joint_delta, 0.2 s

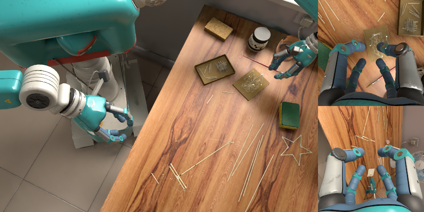R joints 123 36 -84 97 99 -45 92, 455 122 295, 29 61 -74, 95 -8 31, 36, tips 0 -25 123, 25 0 123, 0 25 123, -25 0 123. L joints -14 100 1 61 -37 92 -156, 316 646 120, 13 -58 -80, -53 -73 44, 32, tips 0 23 123, 23 0 123, 0 -23 123, -23 0 123. Torso joints 277. Camera 656 174 953, -34 7 -94, 20 98 0

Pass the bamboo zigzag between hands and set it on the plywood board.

R500500500500500500500499t500500500i500500500m500500500r500500500 L500516491485518513492501t500500501i501500500m500500500r500500500
